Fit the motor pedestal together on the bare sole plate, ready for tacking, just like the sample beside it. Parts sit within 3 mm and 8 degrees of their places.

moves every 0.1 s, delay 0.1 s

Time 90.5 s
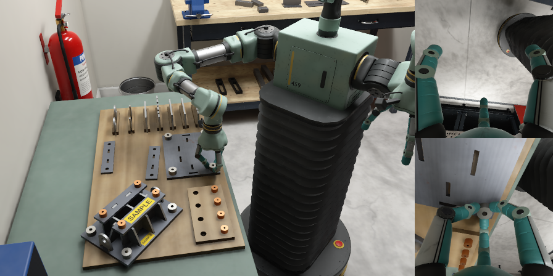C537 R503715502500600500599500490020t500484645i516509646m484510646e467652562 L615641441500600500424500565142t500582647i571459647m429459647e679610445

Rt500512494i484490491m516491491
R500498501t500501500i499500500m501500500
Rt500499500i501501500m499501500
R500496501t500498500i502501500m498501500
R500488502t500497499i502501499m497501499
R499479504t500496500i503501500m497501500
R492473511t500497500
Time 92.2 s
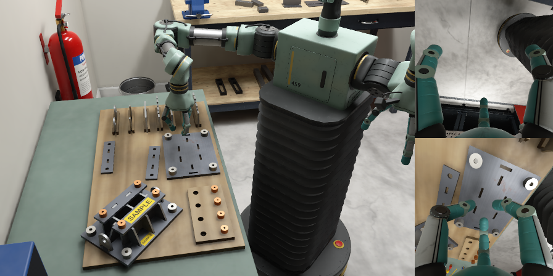C537 R472695535497600500600503499035t500475647i522513646m478513647e463638608 L615641441500600500424500565142t500582647i571459647m429459647e679610445

R457495547500495501500
R456495546500495502500
R456496546500496502500
R457498546500496502500
R457499547500496502500
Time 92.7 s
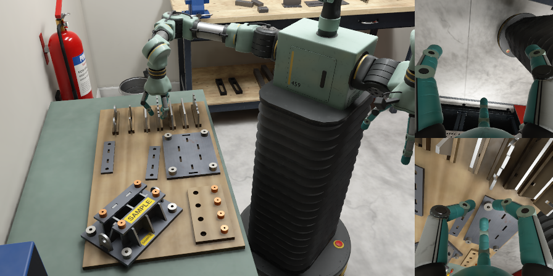C537 R451693557495600499600505507035t500475647i522513646m478513647e470639628 L614641441500600500424500565142t500582647i571459647m429459647e678610445

R457501547501495502500
R457503546501496502500
R458506545500496502500
R461509543500497502500
R469512534500497501500
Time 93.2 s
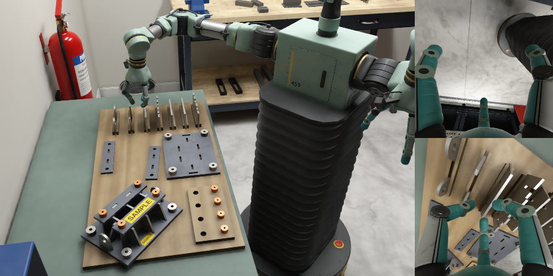C537 R430695578493600499599507513035t500475647i522513646m478513647e475641637 L614641441500600500424500565142t500582647i571459647m429459647e678610445

R479514523
R489510512500499501500
R497504505
hold
hold
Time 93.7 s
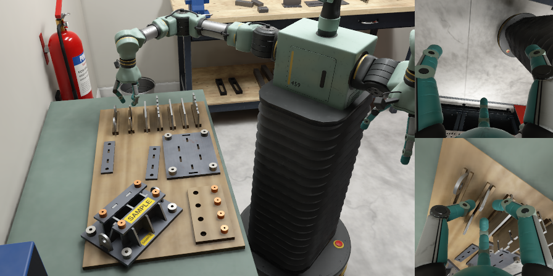C537 R422700586493600498599508515035t500475647i522513646m478513647e475641638 L614641441500600500424500565142t500582647i571459647m429459647e678610445

hold
hold
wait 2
R501498499
hold
hold
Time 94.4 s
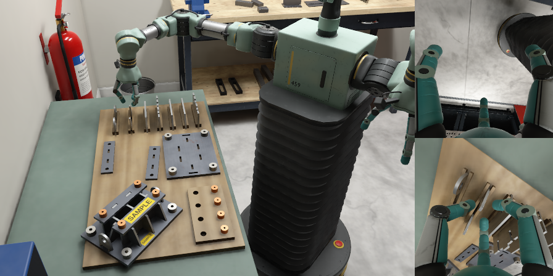C537 R423700585492600498598508515035t500475647i522513646m478513647e475641638 L614641441500600500424500565142t500582647i571459647m429459647e678610445

hold
R501510500t500504500i497498501m504497500
R501521500t500505500m505497500
R502526500t500505500i496498500
R501521500t500503499i495498498m505497498
R501514500t500511495i486492493m514492493
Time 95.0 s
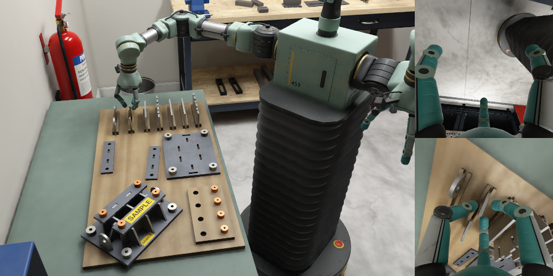C537 R423708585492600499599508515025t500480647i519511647m482510647e475643638 L614641441500600500424500565142t500582647i571459647m429459647e678610445

R501507500t500503499i496498499m504497498
R502502500t500507497i492495496m508495496
Rt500495503i506503504m492504504
R501499501t500495503i506503503m491505504
Rt500494503i507504504m490506505
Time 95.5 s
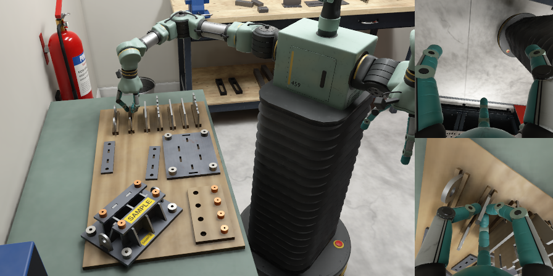C537 R423711585492600498598508515014t500484645i512507645m488507645e475643638 L614641441500600500424500565142t500582647i571459647m429459647e678610445

Rt500498501i503502501m497502501
Rm501500500
Rt500501499m502499499
hold
Rt500505500i496498500m504497500
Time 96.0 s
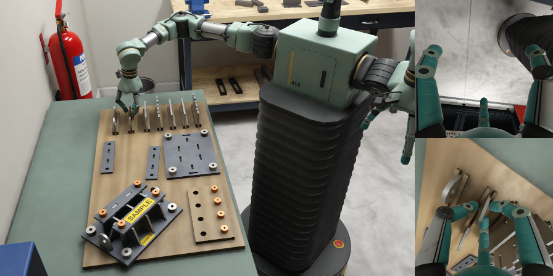C537 R423711585492600498598508515023t500481646i517510647m483510647e475643638 L614641441500600500424500565142t500582647i571459647m429459647e678610445

Ri496497500m505497500
Rt500505500i496497500m505497500
Rm503498499
Rt500508496i490495495m510494495
Rt500516491i481489487m519489487
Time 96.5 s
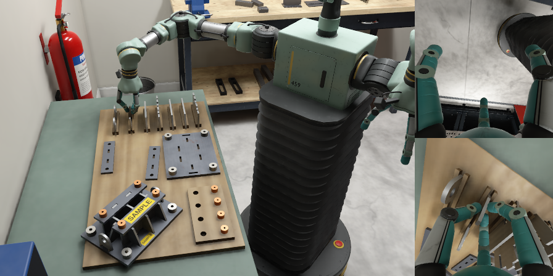C537 R423711585492600498598508515012t500486647i512507647m488507647e475643638 L614641441500600500424500565142t500582647i571459647m429459647e678610445

R501498500t500521487i475485481m525485481
R501493500i483487487m518487486
R502486500t500520488i481487485m520486484
R504475498i481487484
R508467495m520486483
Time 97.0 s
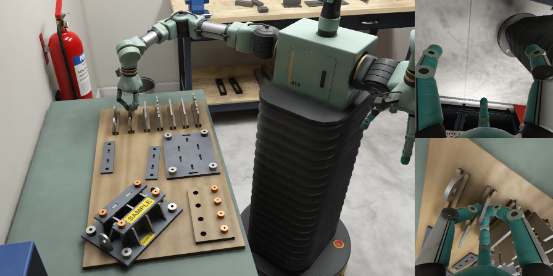C537 R423707585492600498598508515002t500489645i505505643m495505644e475643638 L614641441500600500424500565142t500582647i571459647m429459647e678610445

R518463487
R529464480i481487485m520486484
R539470473
R544476468e496493492
R547484466m519487484e493492488 Le499499500
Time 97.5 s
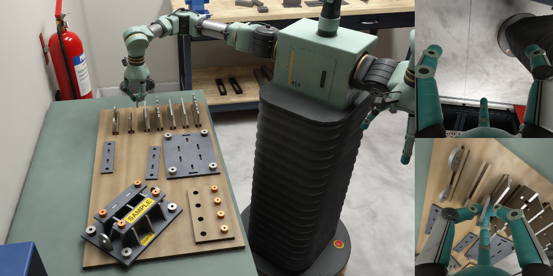C537 R434694577492600498598508515001t500489645i505505643m495505644e475641639 L614641441500600500424500565142t500582647i571459647m429459647e678610445

R548489465t500519489
R549495465i482487485
R549498465m519487485
R549502465i482487486
R549505465
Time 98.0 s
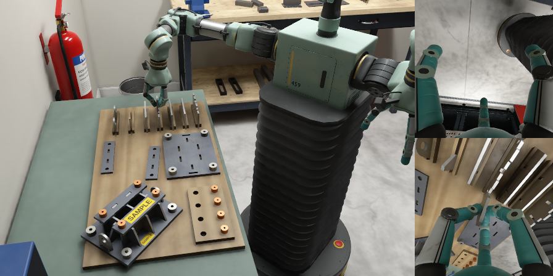C537 R456691561492600498598509515002t500489645i505505643m495505644e472638632 L614641441500600500424500565142t500582647i571459647m429459647e678610446

R549510465
R547514466t500518489i482488486m518487485
R542521470e487504461
R535526475t500518490e490507462
R523528484
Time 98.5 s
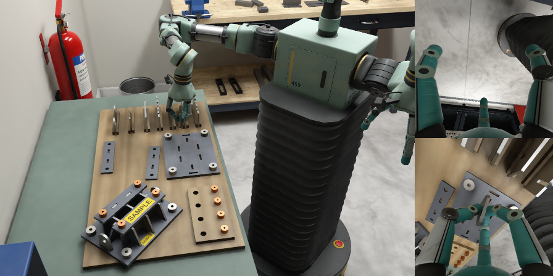C537 R478699544492600499598508515002t500489645i505505643m495505644e464639613 L614641441500600500424500565142t500582647i571459647m429459647e678610446

R513526493i483488486
R505516499500500500500m518488486
R502507501i483488487
Rt500517490m517488486
Ri484488487
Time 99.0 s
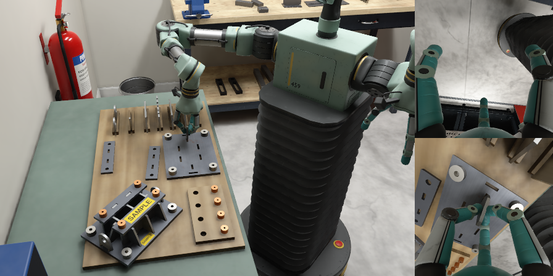C537 R482706542492600499598508515002t500489645i505505643m495505644e464642609 L615641441500600500424500565142t500582647i571459647m429459647e678610446

Ri484489488m516488487
hold
hold
R500499501
R499499502
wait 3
R501502500501499498500
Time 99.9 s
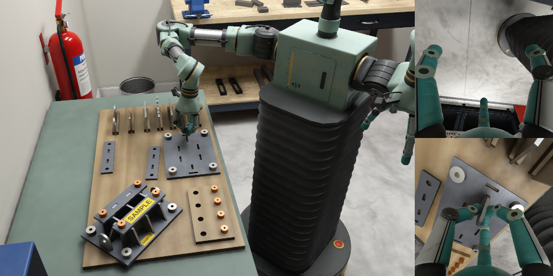C537 R481707542492600499598508515002t500489645i505505643m495505644e464642609 L615641441500600500424500565142t500582647i571459647m429459647e678610446

R501505500501499497500
R501507500
R500507501
R500507501
R501506501
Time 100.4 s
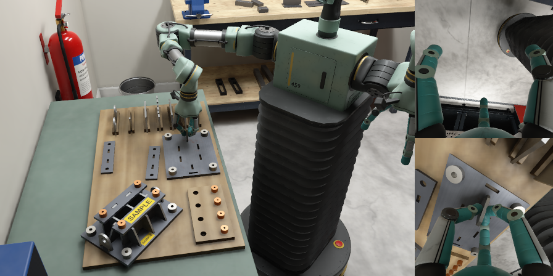C537 R481710542495600500599505516002t500489645i505505643m495505644e464643609 L614641441500600500424500565142t500582647i571459647m429459647e678610446

hold
hold
hold
R500500501t500509496i492494495m509494495
Rt500500499i499500500m501500500
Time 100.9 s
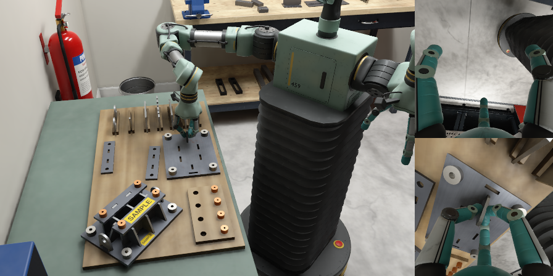C537 R481711542495600500599505516002t500489646i506505643m495505644e464644609 L615641441500600500424500565142t500582647i571459647m429459647e678610446

Rt500499500i501501500m499501500
Rt500498500i502501500m498501500
Rt500497500i503501500m497501500
Rt500497500m497501500
Ri502501500
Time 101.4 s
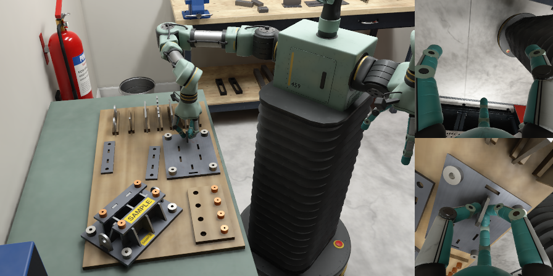C537 R481711542495600500599505516009t500485646i508507644m492507645e464644609 L614641441500600500424500565142t500582647i571459647m429459647e678610446

R501498500t500498500i504501501m496502501
hold
hold
R501493501t500499501i503501501m497500501
R501483501t500499501i503501501m497500501
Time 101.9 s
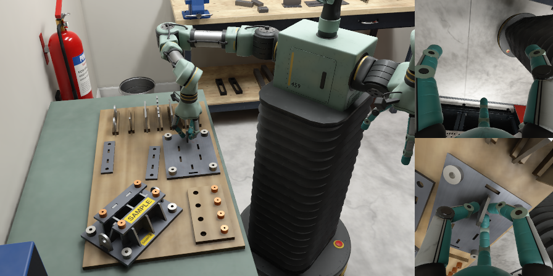C537 R481711542495600500599505516016t500482646i513508645m487509645e464644609 L615641441500600500424500565142t500582647i571459647m429459647e678610446

R499471502i503501501m497500501
R496461503t500499500
R487458506
R475461511i501500501m499501500
R462469516
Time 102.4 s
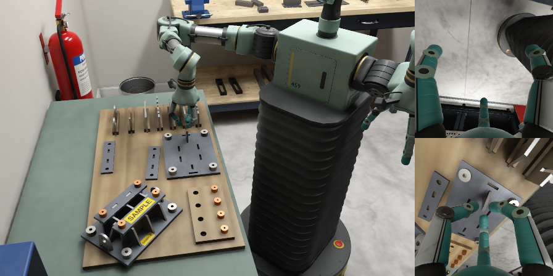C537 R477695544495600499598505516021t500481647i516509646m485509646e465637613 L615641441500600500424500565142t500582647i571459647m429459647e678610446

R452479521
R446488523500500501500
R443496524e506499518
R443502523500500502500e505499514
R443506523500501502500
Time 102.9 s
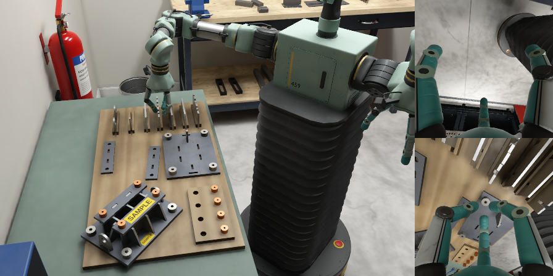C537 R452690553494600499599506516022t500481647i516509647m484510646e468636623 L614640441500600500424500565142t500582647i571459647m429459647e678610446

R445511523
R446515523499501502500
R453519520
R465521515
R479517509
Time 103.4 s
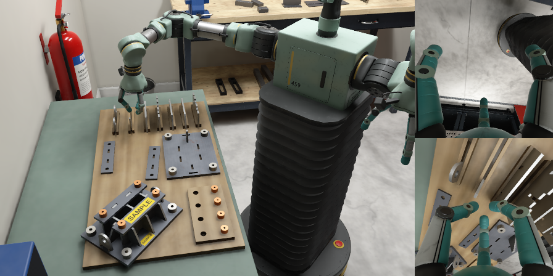C537 R430696562493600499599507515022t500481647i516509647m484510646e468638625 L614641441500600500424500565142t500582647i571459647m429459647e679610446

hold
R499502501
hold
hold
hold
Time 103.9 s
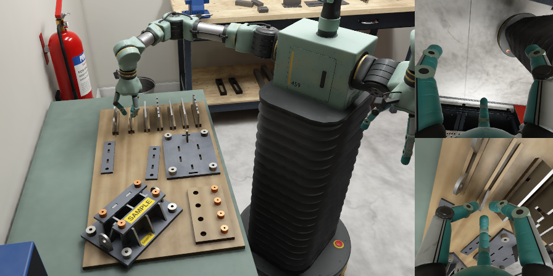C537 R426700564492600499599508515022t500481647i516509647m484510646e468639624 L614641441500600500424500565142t500582647i571459647m429459647e679610446

hold
hold
R501498499
R502498499
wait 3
R500510501
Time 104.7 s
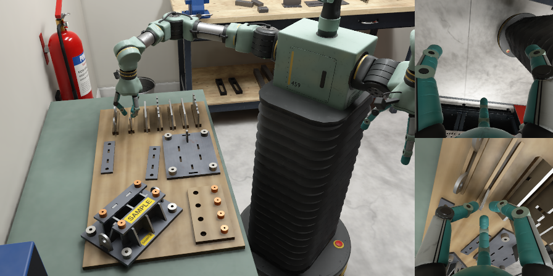C537 R426700563492600499599508515022t500481647i516509647m484510646e468639624 L614641441500600500424500565142t500582647i571459647m429459647e679610446

R500521500500499500500
R500526500
R501521500
R501514501
R501508501
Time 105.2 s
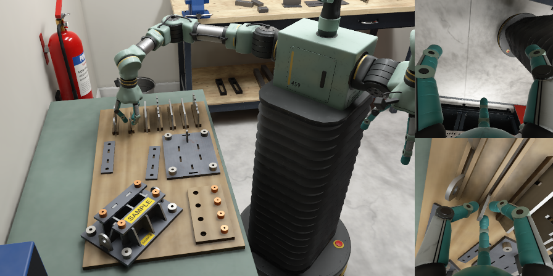C537 R426710563492600499598508516022t500481647i516509647m484510646e468642623 L614641441500600500424500565142t500582647i571459647m429459647e679610446

hold
R501500500
hold
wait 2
Rt500504500i496498500m503498500
Rt500505500i495497500
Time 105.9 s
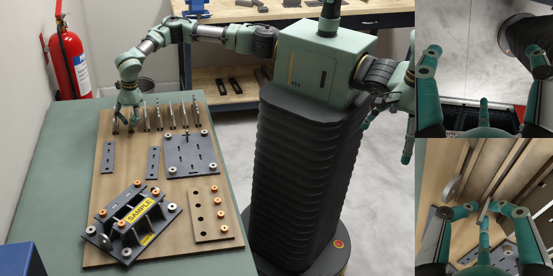C537 R426711563492600499598508516020t500482647i516509647m484509646e468643623 L614641441500600500424500565142t500582647i571459647m429459647e679610446

Rt500505500i495497500m504497500
Rt500504500i496498500m504497500
Rt500505498i493496496m506496497
Rt500515492i481489487m518490488
R501498501t500523485i473483478m526485479
